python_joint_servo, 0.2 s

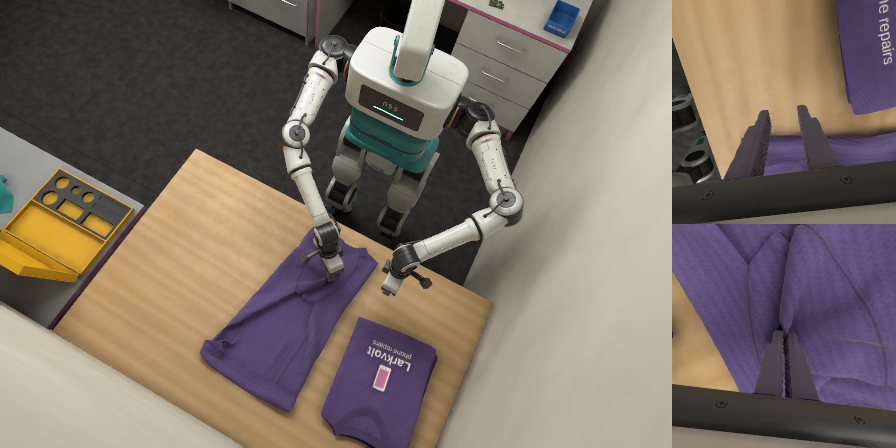R joints 83 -2 -109 51 -82 60 -90, 568 54 829, 10 18 -98, -59 -78 -20, 4. L joints 101 38 -116 83 -79 72 -49, 531 242 910, 0 0 -100, 100 0 0, 34. Torso joints 394. Base. Camera 1095 210 2456, -39 -13 -91, -47 88 8
right.servo_j([1.453, -0.043, -1.900, 0.890, -1.428, 1.039, -1.570])
right.gripper.move(0.004)
left.servo_j([1.759, 0.662, -2.029, 1.448, -1.370, 1.252, -0.854])
left.gripper.move(0.034)
torso.move(0.394)
base.move(0.000, 0.000, 0.000)

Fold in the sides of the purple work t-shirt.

right.servo_j([1.440, -0.090, -1.899, 0.808, -1.413, 1.084, -1.605])
right.gripper.move(0.014)
